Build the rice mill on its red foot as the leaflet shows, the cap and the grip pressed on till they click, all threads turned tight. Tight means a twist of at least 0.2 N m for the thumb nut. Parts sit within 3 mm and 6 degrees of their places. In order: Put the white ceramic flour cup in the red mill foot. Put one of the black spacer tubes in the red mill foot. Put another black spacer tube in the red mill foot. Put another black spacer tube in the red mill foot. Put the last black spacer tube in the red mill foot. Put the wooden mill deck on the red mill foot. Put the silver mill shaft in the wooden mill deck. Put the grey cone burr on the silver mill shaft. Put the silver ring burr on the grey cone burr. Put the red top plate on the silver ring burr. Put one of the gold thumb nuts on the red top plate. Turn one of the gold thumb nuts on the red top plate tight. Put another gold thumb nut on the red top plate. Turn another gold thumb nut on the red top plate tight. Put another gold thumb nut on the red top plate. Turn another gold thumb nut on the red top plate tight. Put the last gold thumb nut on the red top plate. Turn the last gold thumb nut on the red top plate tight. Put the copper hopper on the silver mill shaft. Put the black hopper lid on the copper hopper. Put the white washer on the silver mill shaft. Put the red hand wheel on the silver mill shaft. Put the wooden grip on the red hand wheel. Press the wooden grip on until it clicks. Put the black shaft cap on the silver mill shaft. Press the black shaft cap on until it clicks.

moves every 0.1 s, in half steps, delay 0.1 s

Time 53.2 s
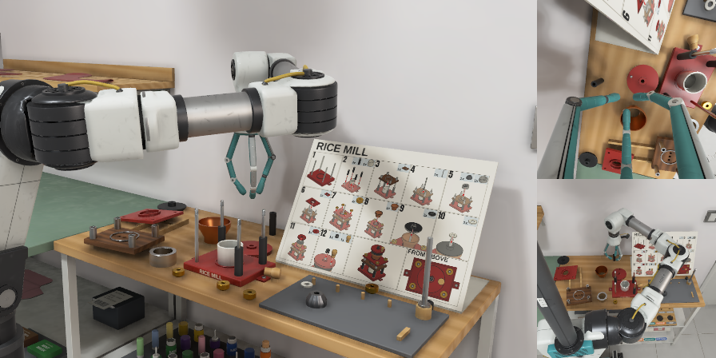C513 R493585586505600508414508449029t500479700i518510700m482510700e513522496

R557542589
R546534570
R530520547
R515510523
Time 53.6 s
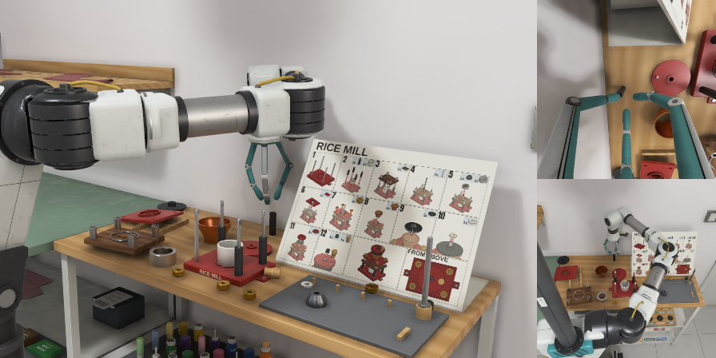C513 R503592600507599509409510460029t500479700i518510700m482510700e509525505

hold
hold
hold
R496496500
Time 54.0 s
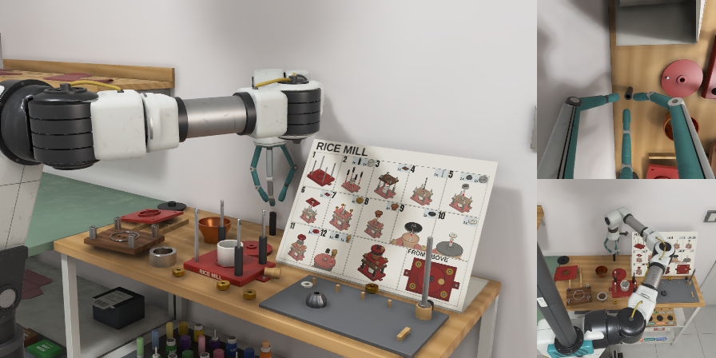C513 R504593602507599509409510459029t500479700i518510700m482510700e509525506

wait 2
R496520500
R496542500
R496560498
R498560500
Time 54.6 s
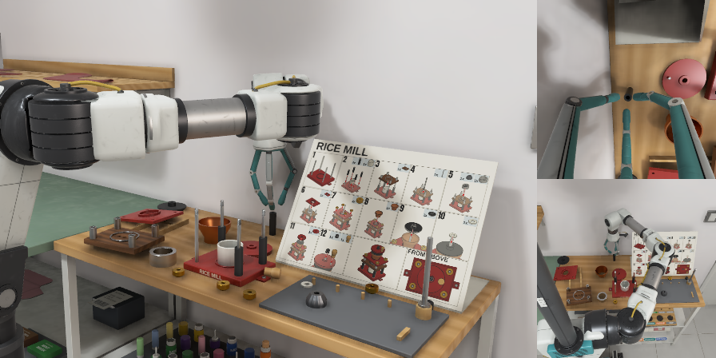C513 R504597602507599509409511459029t500479700i518510700m482510700e509526506

R498542498
R498522498
hold
Rt500504500i497498500m502499500
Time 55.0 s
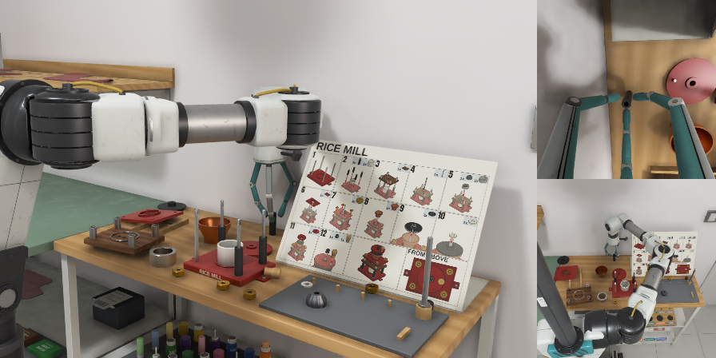C513 R504604602507599510409510459029t500479700i518510700m482510700e509530506

Rt500506500i495497500m504497500
Rt500506500m504497500
Rt500506500i495497500m504498500
Rt500506500i495497500m505498500
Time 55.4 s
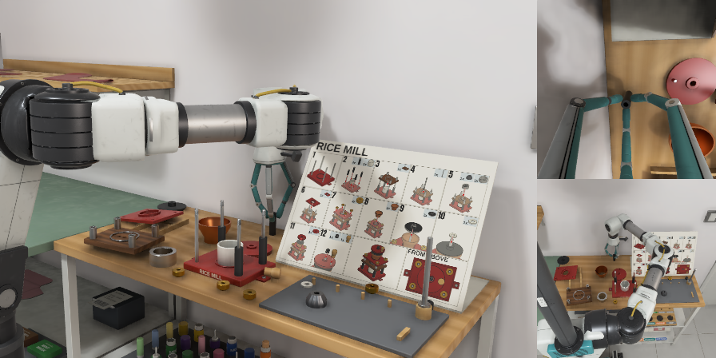C513 R504604602507599510409511459016t500486700i513507700m486507700e509530506

Rt500502500i495497500m505498500
Rt500504498i495497498m504497498
Rt500508497i490494496m509495496
Rt500512495i486492493m514492494
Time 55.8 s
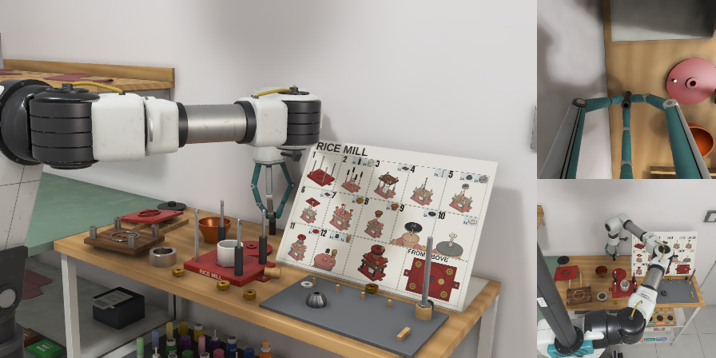C513 R504604602507599510409510459013t500488699i511506700m487507700e509530506

Ri486492494
Rm515491494
Rt500506498i491495496m510494496
hold
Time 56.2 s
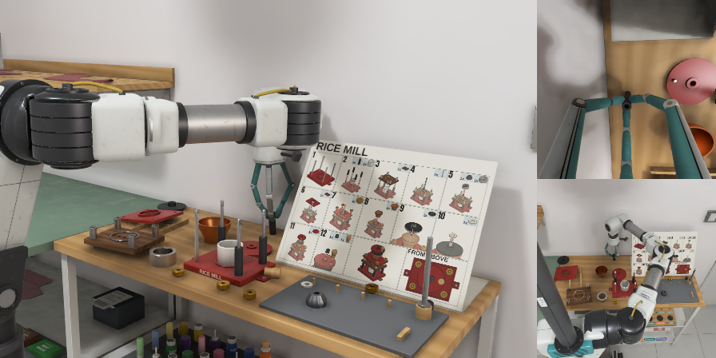C513 R504604602507599510409510459012t500489699i510506699m487507700e509530506

Rm511494496
hold
hold
R492474494
R485450485
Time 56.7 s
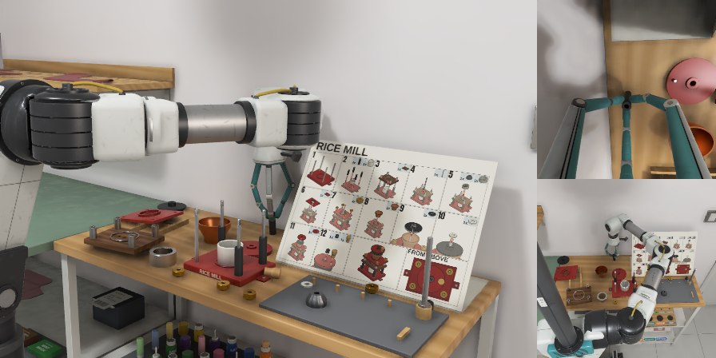C513 R504604602507599510409510459012t500489699i511506699m487507700e509530506

R470428459
R453420434
R442416415
R433418405
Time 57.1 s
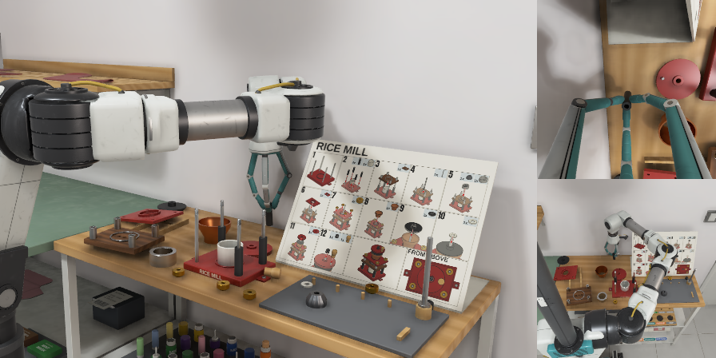C513 R500594595508599510409511460012t500489699i511506699m487507700e512525499

R431418403500498500500t500507498i489494496m512493495
R431420401498496500500t500508497i488493495m514492494e517466437
R431420401t500510497i486493495m515491494e515466437
R431422401498496502500
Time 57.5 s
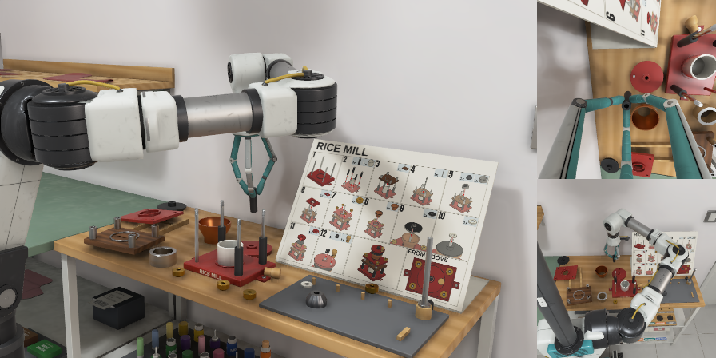C513 R489581580508599511410512458012t500489699i511506699m488507699e515519489

R429424401498494502500
R429430399
R427442396498494500500
R422458390498494500500
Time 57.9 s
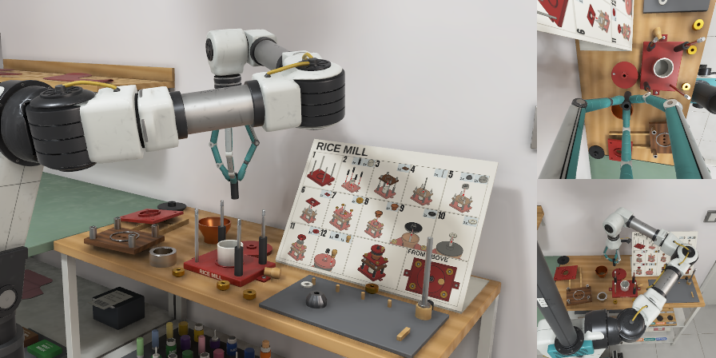C513 R478569564507599511411511456012t500489699i510506699m488507699e516515480

R420472386498494500500e505490446
R422484390498494500500e505494448
R440502413e504500458
R457518442498496502500e504508466
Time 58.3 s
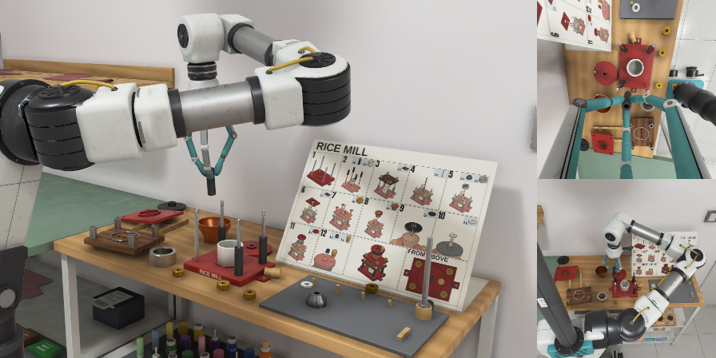C513 R466565546507599511412512453012t500489699i510506699m488507699e517513473

R477522471
Rt500506499i491495497m511494496
hold
R496500498498500500500
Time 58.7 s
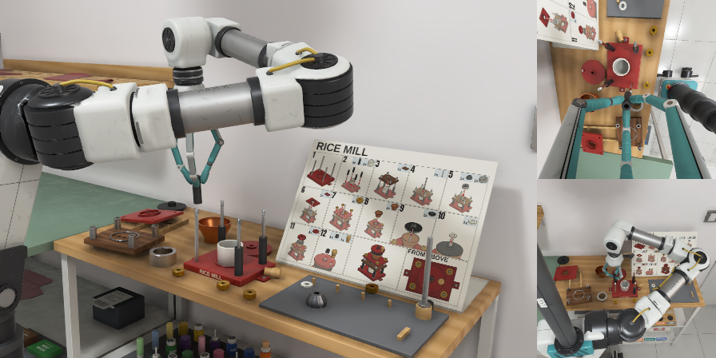C513 R463568541506599511413511452012t500489700i511506699m488507699e517514471

hold
hold
hold
hold
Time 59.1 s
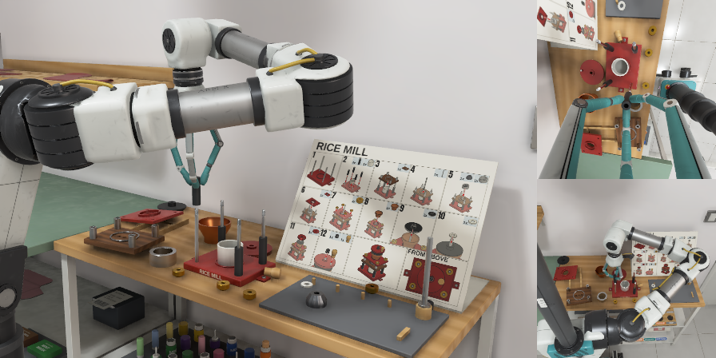C513 R463568540506599510413510452012t500489700i511506699m488507699e517514471

R498502498498500502500
R498506498
R500508498
R498508500498500502500
R498508500
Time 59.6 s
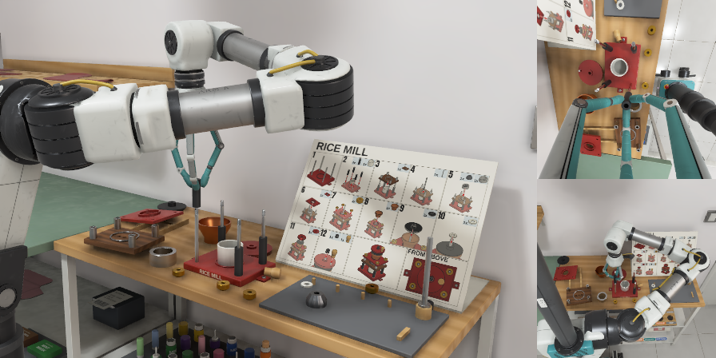C513 R463570540505600509413508452012t500489700i511506699m488507699e518515471

R496510500
R496510500
hold
R496502498
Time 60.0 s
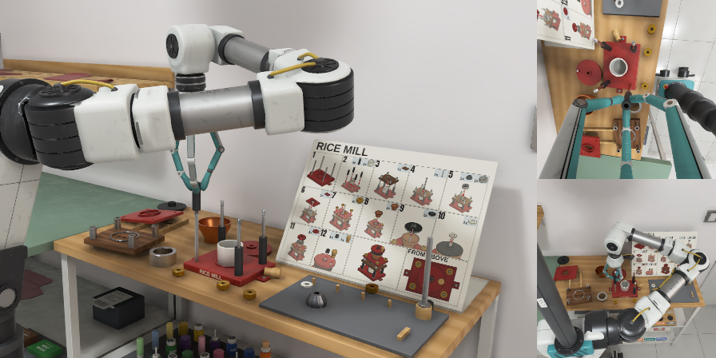C513 R463571540504600508413508452012t500489700i511506699m488507699e518516471

hold
hold
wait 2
R498520500
R498542500
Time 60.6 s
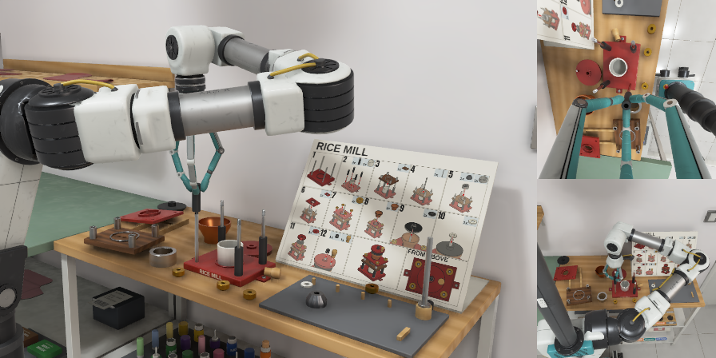C513 R463572540504600508413508452012t500489700i511506699m488507699e518517471

R498574500
R498594500
R496608498
R496608498e505542482
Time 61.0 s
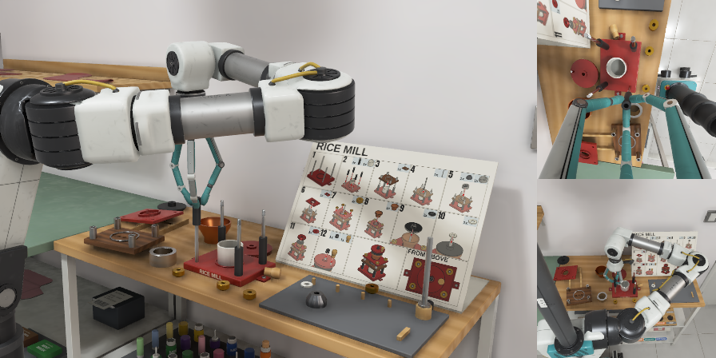C513 R463584541504600508413508452012t500489700i511506699m488507699e519523470

R496592498
R496570498t500505498i493497498m509496497
R496542498t500502499i498499499m503499499
R496522500t500499500i501500500m499500500
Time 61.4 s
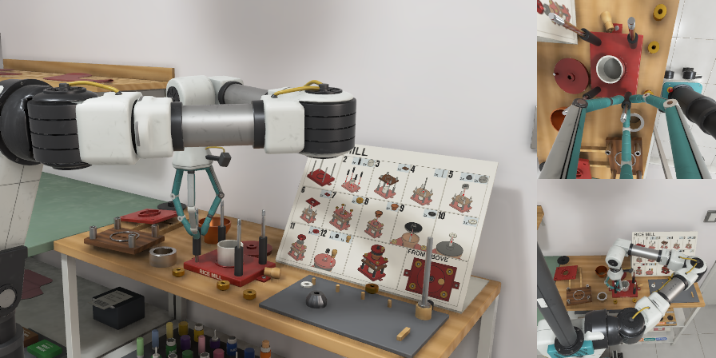C513 R463598540504600508413508452013t500488700i511507700m488507699e519527469

Rt500499500i501501500m499500500
Rt500498500i501501500m499501500
R498498500t500498500i502501500m498501500
Rt500493500i505503500m496503500
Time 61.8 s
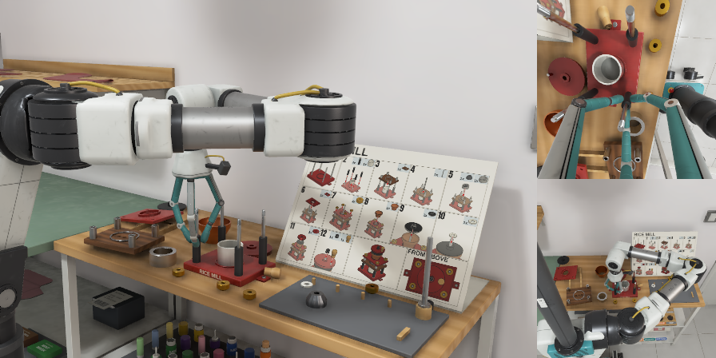C513 R463600540504600508413508452017t500486700i512507700m486508700e519528469

Rt500495500i504502500m497502500
Rm499501500
R496484500
R496460498
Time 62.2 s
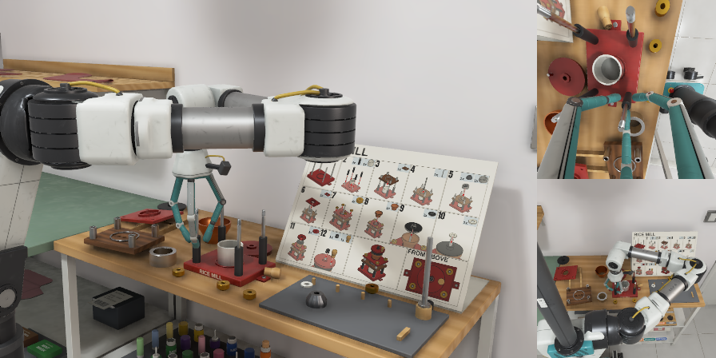C513 R463600540504600508413508452026t500481700i517510700m482510700e519528469

R496426500t500495500i504503500m496502500
R496392498t500489500i509505500m491505500
R494380502500496498500t500485500i513507500m487507500
R488390505500488498500t500484500i515508500m486508500
